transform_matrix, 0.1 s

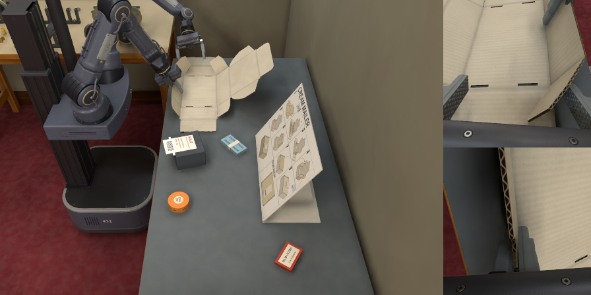R 409 25 799, 46 0 -89, 89 1 46, 3. L 458 210 850, 14 -82 -56, -97 -1 -23, 110. Base. Camera 580 -1431 1873, 1 71 -70, 100 -1 0
right matrix: -0.007 0.885 0.465 0.409 1.000 0.007 0.003 0.025 0.000 0.465 -0.885 0.799; gripper: 0.003
left matrix: -0.188 -0.972 0.140 0.458 -0.573 -0.007 -0.819 0.210 0.797 -0.234 -0.556 0.850; gripper: 0.110
base: 0.000 0.000 0.000

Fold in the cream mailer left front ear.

right matrix: -0.008 0.891 0.454 0.409 1.000 0.009 0.000 0.024 -0.004 0.454 -0.891 0.791; gripper: 0.000
left matrix: -0.230 -0.959 0.168 0.482 -0.571 -0.007 -0.821 0.176 0.788 -0.285 -0.546 0.857
